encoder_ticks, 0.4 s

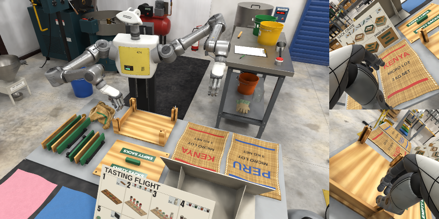R joints 66 48 -48 124 83 -68 6, 579 -17 154, 2 6 -100, 19 98 6, 8, tips 17 40 133, 24 64 135, 7 65 135, -11 67 132. L joints 54 131 -51 125 117 -43 7, 481 526 273, 0 -1 -100, -99 16 0, 104, tips 9 10 133, 25 -112 135, 6 -113 135, -11 -113 131. Torso joints 617. Base. Camera 1584 356 918, -80 -7 -60, -11 99 2
2798,2595,1506,3458,2989,1277,2115,8,17,40,133,24,64,135,7,65,135,-11,67,132,2659,3540,1468,3474,3378,1560,2123,104,9,10,133,25,-112,135,6,-113,135,-11,-113,131,617,0,0,2048

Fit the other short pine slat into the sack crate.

2799,2608,1538,3302,3080,1277,1947,14,16,36,134,25,65,135,7,66,135,-11,66,132,2660,3540,1467,3474,3379,1561,2121,104,9,10,133,25,-112,135,6,-113,135,-11,-113,131,617,0,0,2048
